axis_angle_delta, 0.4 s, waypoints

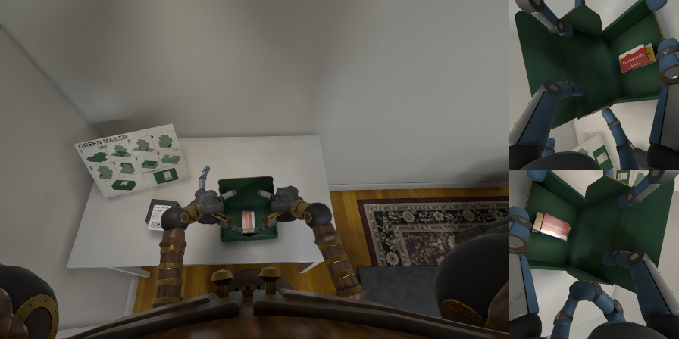R 471 -86 217, 54 43 -73, 82 -46 34, 94, tips 0 -139 163, 35 0 179, 0 -25 113, -37 6 180. L 475 94 218, 52 -44 -73, -84 -43 -33, 195, tips 0 137 164, 35 -1 179, 0 -138 162, -37 -1 179. Base. Camera 97 -4 1140, 48 -3 -88, -6 -100 0

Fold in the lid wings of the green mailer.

right position: -0.6 -3.1 3.5; rotation: 0.50 -0.36 0.79 0.5; gripper: 9.3; thumb: 0.0 0.0 0.0; index: 0.0 0.0 0.0; middle: 0.0 0.0 0.0; ring: 1.0 -1.2 -0.3
left position: -0.5 3.0 3.5; rotation: -0.91 0.02 -0.41 0.4; thumb: 0.0 0.0 0.0; index: 0.0 0.2 0.0; middle: 0.0 -0.1 -0.1; ring: 0.5 -0.3 -0.2
base: 0.0 0.0 0.0
